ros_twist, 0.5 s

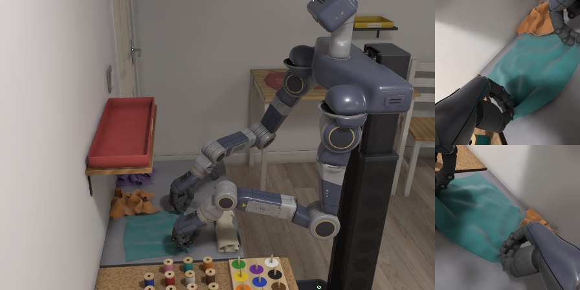R 512 -60 24, 4 1 -100, 98 22 4, 0, tips 16 42 123, 23 55 125, 6 53 124, -10 43 56, -22 42 51. L 502 142 25, 5 -1 -100, -98 21 -5, 0, tips 16 -44 121, 23 -57 125, 6 -55 123, -10 -43 56, -22 -42 51. Base. Camera 508 1289 942, -8 -89 -44, -100 9 0

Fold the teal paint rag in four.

right_twist: {linear: {x: -0.010, y: 0.000, z: 0.055}, angular: {x: 0.00, y: -0.03, z: 0.00}}
right_gripper: {position: 0.000}
right_thumb: {thumb_x: 0.000, thumb_y: 0.000, thumb_z: 0.000}
right_index: {index_x: 0.000, index_y: 0.000, index_z: 0.000}
right_middle: {middle_x: 0.001, middle_y: -0.002, middle_z: 0.000}
right_ring: {ring_x: 0.000, ring_y: 0.000, ring_z: 0.000}
right_little: {little_x: 0.000, little_y: 0.000, little_z: 0.000}
left_twist: {linear: {x: -0.009, y: 0.001, z: 0.053}, angular: {x: 0.00, y: -0.02, z: 0.00}}
left_gripper: {position: 0.000}
left_thumb: {thumb_x: 0.000, thumb_y: 0.000, thumb_z: 0.000}
left_index: {index_x: 0.000, index_y: 0.000, index_z: 0.000}
left_middle: {middle_x: 0.000, middle_y: 0.000, middle_z: 0.000}
left_ring: {ring_x: 0.000, ring_y: 0.000, ring_z: 0.000}
left_little: {little_x: 0.000, little_y: 0.000, little_z: 0.000}
cmd_vel: {linear: {x: 0.000, y: 0.000}, angular: {z: 0.000}}
